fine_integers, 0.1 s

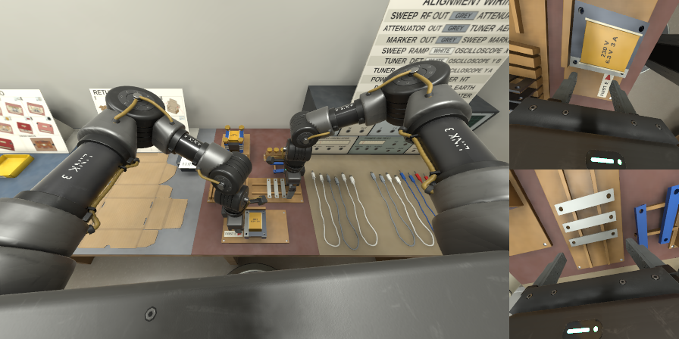R 481 -172 60, 0 0 -100, 100 -8 0, 110. L 338 33 57, 0 -2 -100, -100 8 0, 60. Base. Head -4 54. Camera 123 -7 671, 58 -4 -81, -8 -100 0
48080,-17247,6015,-23067,-21314,-60,11000,33835,3347,5675,21264,-22953,208,6023,0,0,0,-768,9439

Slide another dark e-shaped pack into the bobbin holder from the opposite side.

48067,-17175,6033,-23072,-21320,-52,11000,36685,4967,9250,20632,-22269,1460,10023,-1,0,1,-771,9437
